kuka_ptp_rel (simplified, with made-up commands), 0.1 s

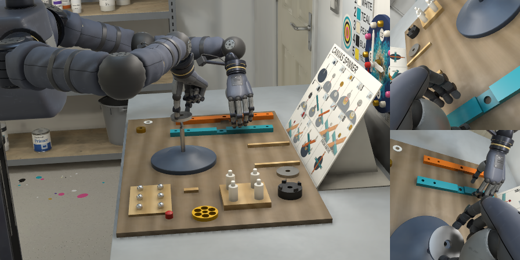R joints 94 44 -94 116 91 -54 13, 449 -54 1006, -14 -1 -99, 48 87 -8, 28, tips 16 17 125, 15 75 125, 7 45 62, -10 43 56, -22 42 51. L joints 64 30 -61 65 96 -76 -68, 610 142 900, 4 0 -100, 4 100 0, 40, tips 15 -19 124, 21 -74 126, 4 -74 125, -12 -75 122, -27 -77 109. Torso joints 706. Base. Camera 409 -1687 1569, 4 93 -35, 100 -6 -4

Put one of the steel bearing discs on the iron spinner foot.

R: PTP_REL {A1 -0.18, A2 -0.78, A3 0.12, A4 -1.44, A5 1.56, A6 -0.94, A7 -0.81}
R: GRIP(12.8)
L: PTP_REL {A1 0.01, A2 -0.05, A3 0.00, A4 -0.12, A5 0.01, A6 -0.01, A7 -0.07}
L: GRIP(40.1)
